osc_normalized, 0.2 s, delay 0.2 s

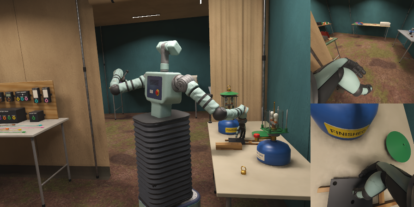R 408 -369 26, -61 -1 -80, 80 2 -61, 32, tips 13 18 104, 18 62 106, 3 62 106. L -3 621 388, 65 -19 -74, -8 -98 19, 30, tips 13 -18 104, 18 -61 105, 3 -60 105. Base. Camera -924 -1566 638, 47 86 -18, 87 -49 -7

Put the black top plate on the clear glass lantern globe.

[-0.001, -0.004, 0.010, -0.021, 0.065, 0.158, 0.23, 0.000, 0.000, 0.000, 0.000, 0.000, 0.000, 0.000, 0.000, 0.000, 0.000, 0.000, 0.000, 0.000, 0.000, 0.000, 0.25, 0.000, 0.000, 0.000, 0.000, 0.000, 0.000, 0.000, 0.000, 0.000, 0.000, 0.000, 0.000]
